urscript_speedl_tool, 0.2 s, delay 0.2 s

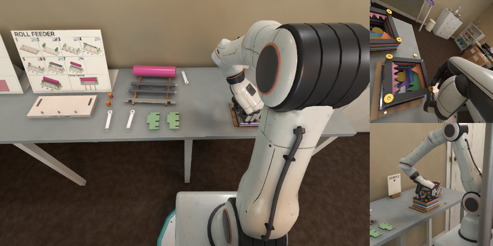R 259 613 475, -1 100 1, 78 1 -62, 6, tips 24 46 154, 26 86 156, 9 61 105, -14 57 93, -31 56 83. Base. Head 0 54. Camera 1473, 0 81 58, 100 0 0

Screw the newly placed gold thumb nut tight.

speedl(in_tool([0.002, 0.008, -0.002, -0.01, 0.00, -2.08]), a=5)
rq_move(245)
set_thumb([0.003, 0.005, -0.002])
set_index([0.000, -0.007, -0.002])
set_middle([0.000, 0.000, 0.000])
set_ring([0.000, 0.000, 0.000])
set_little([0.000, 0.000, 0.000])
set_base([0.000, 0.000, 0.00])
set_head([0.00, 0.00])
